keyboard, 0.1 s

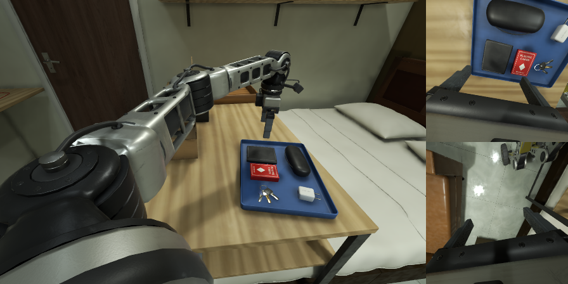R 386 231 -248, 0 100 0, -55 0 84, 110. L 184 311 564, 0 100 -1, -15 -1 -99, 107. Base. Head 57 34. Camera 1293, 0 56 83, 100 0 0

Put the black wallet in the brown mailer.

L> f2 w1
